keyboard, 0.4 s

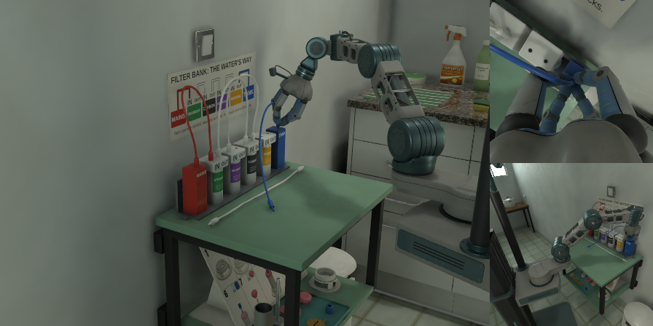R 123 550 1929, -42 91 -1, 62 30 73, 6, tips 0 -16 155, 18 0 156, 0 9 156, -8 0 156. Camera 719, 0 34 94, 100 -1 0

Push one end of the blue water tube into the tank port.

> f11 x6
